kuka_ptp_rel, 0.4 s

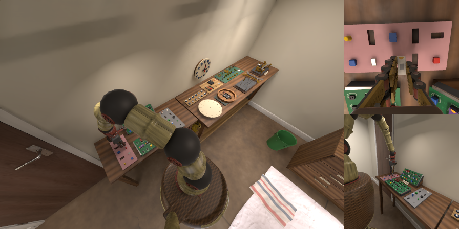R joints -23 23 38 85 0 33 -67, 557 229 83, 1 0 -100, 100 -1 1, 16. Torso joints 276. Base. Camera 35 148 958, 45 -38 -81, -64 -77 1

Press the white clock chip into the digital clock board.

PTP_REL {A1 7.03, A2 -6.76, A3 3.33, A4 8.49, A5 0.13, A6 -4.89, A7 -6.64}
GRIP(9.1)
